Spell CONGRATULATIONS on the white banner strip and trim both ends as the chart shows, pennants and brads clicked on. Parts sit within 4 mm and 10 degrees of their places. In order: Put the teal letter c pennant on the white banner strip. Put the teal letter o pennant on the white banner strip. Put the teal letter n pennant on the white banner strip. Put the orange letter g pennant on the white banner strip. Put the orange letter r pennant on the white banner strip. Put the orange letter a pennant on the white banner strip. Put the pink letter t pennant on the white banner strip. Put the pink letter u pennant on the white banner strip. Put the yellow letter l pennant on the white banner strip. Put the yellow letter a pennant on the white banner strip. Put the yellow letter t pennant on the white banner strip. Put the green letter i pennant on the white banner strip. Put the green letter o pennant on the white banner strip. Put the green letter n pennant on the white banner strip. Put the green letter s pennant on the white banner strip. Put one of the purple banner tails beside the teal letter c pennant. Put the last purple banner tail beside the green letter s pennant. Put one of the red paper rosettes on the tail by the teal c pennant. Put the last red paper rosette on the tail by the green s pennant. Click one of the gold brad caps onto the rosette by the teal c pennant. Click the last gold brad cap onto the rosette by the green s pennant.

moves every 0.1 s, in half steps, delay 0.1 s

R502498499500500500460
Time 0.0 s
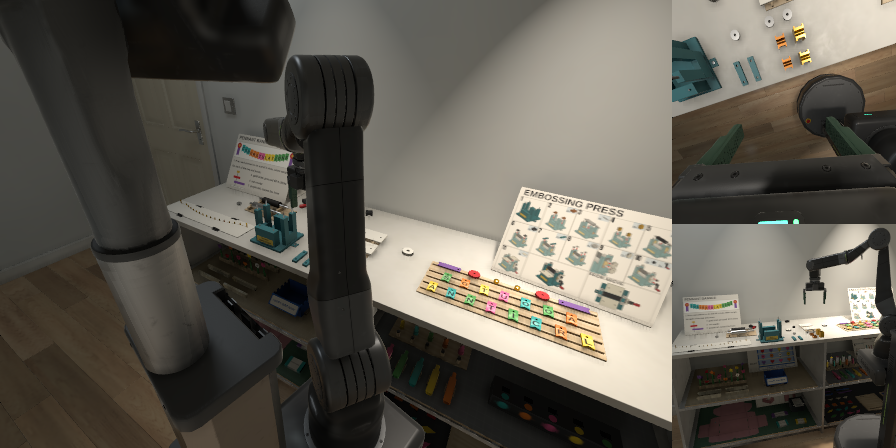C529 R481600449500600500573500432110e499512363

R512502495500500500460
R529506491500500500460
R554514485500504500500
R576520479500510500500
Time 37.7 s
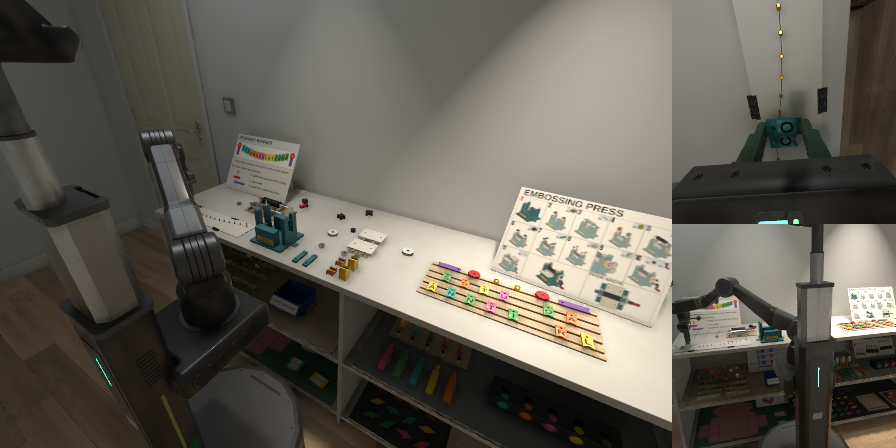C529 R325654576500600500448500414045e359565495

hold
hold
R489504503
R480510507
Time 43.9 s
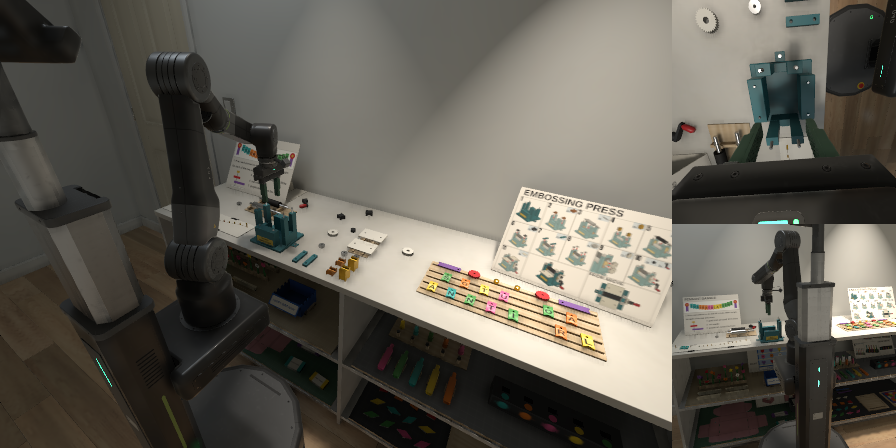C529 R442618513499600500451500413057e414512439

R599504448
R599506448499498498500
R598508450
R596510449
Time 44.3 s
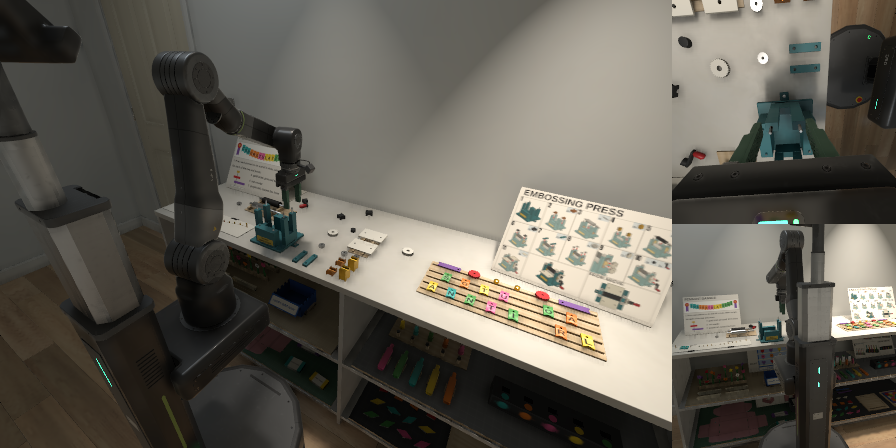C529 R464619501500600500452500413057e419512437

R596512449
R596516449500498500500
R596520449
R598522450
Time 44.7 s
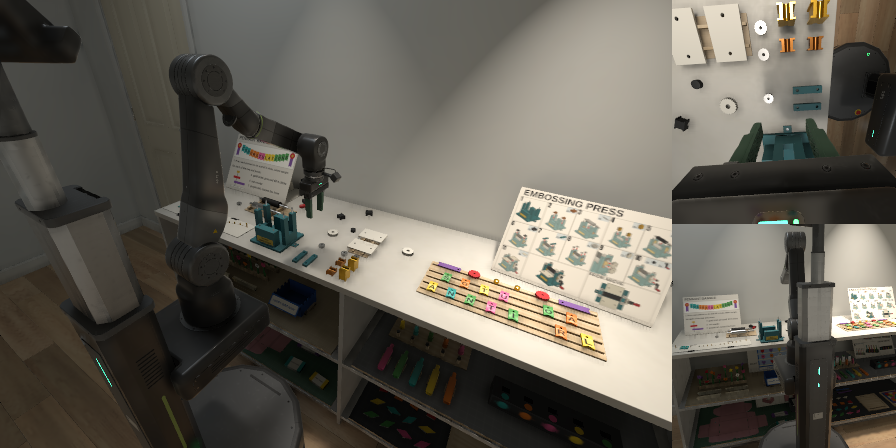C529 R485623490499600501452500412057e426513438

R598522450
R596522449
R596522451499498498500
R596524451
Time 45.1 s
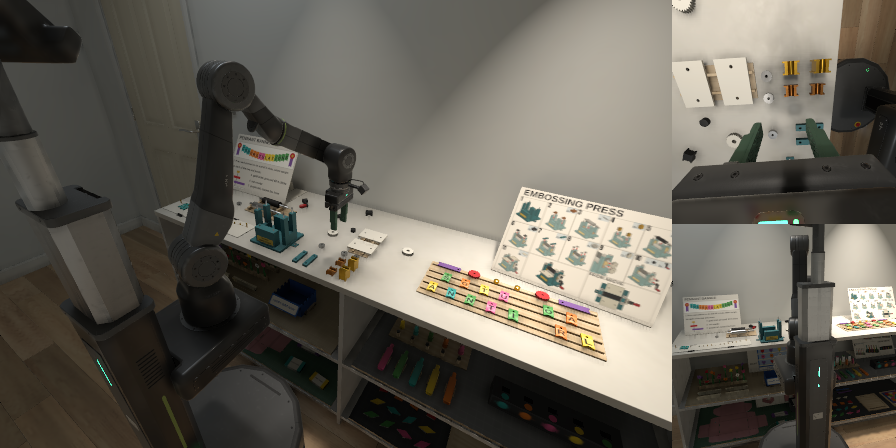C529 R506627479499600501452500412057e438516441

R596524449
R595524449
R595522449
R594522451
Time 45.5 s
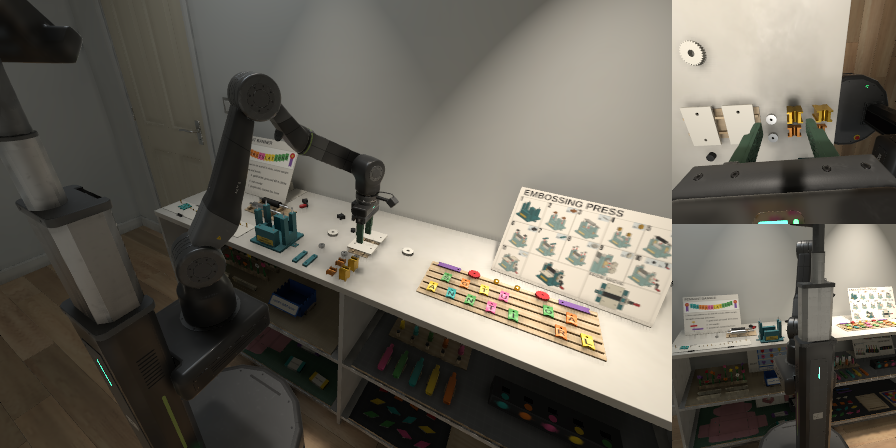C529 R527633468499600500453500412057e453521443

R594524451
R595524449
R593522448
R592522450
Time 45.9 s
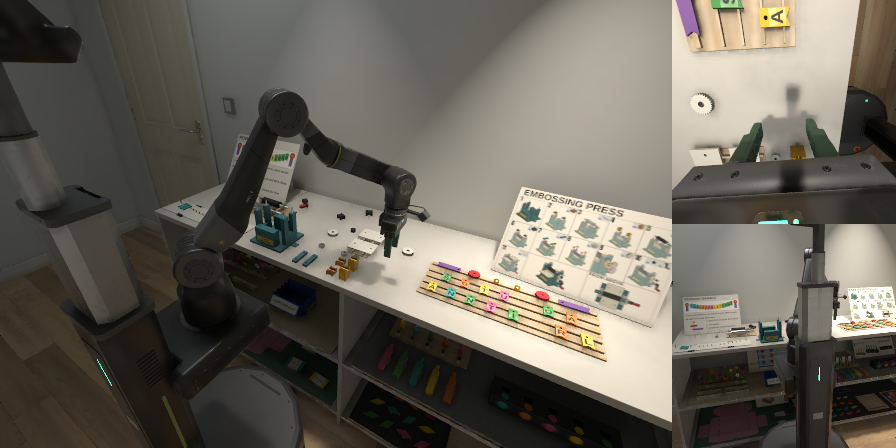C529 R548638457499600500453500412057e469530442

R590524450
R590526450
R590528450501498498500
R590528450
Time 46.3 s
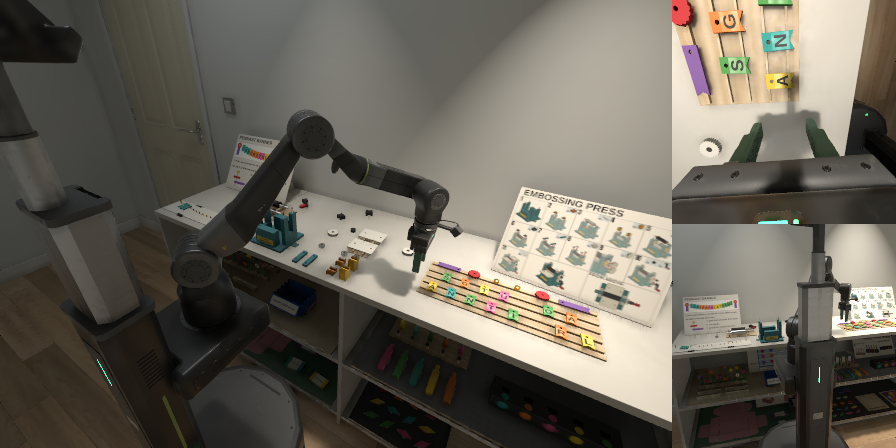C529 R568644446499600500453500412057e484541439

R587526453
R580526457
R561520465
R540514475
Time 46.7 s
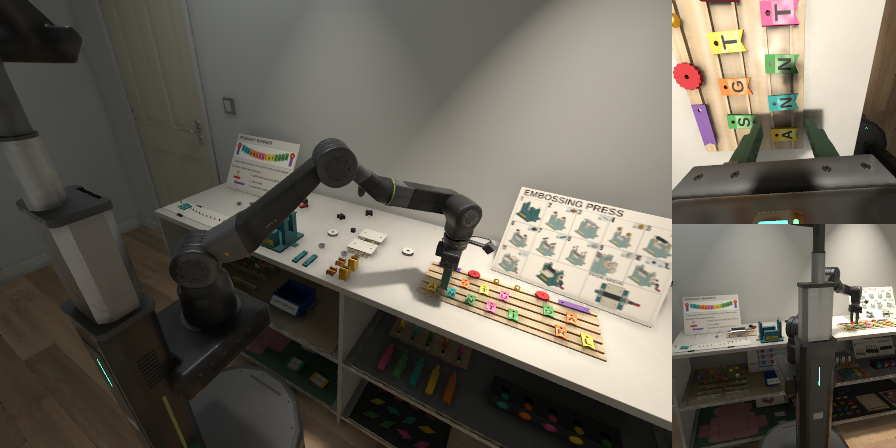C529 R587650436499600500454500411057e499557435

R518504488
R505500497
hold
hold
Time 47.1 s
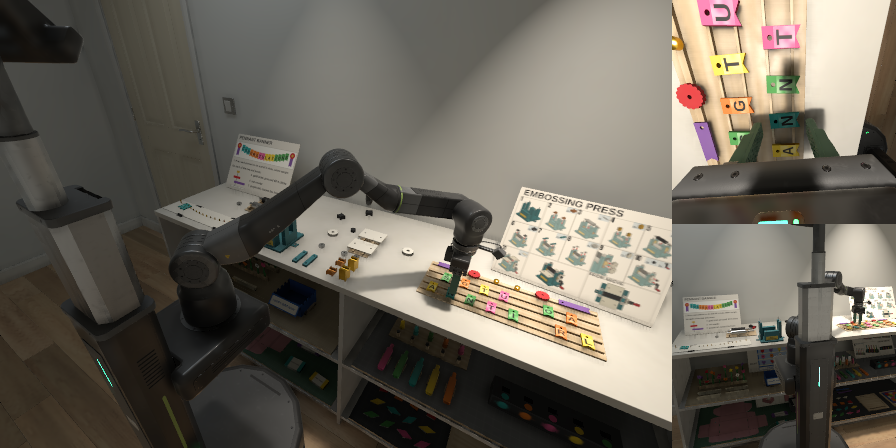C529 R591652434500600500454500411057e503563434

hold
hold
R496498501
R493496502
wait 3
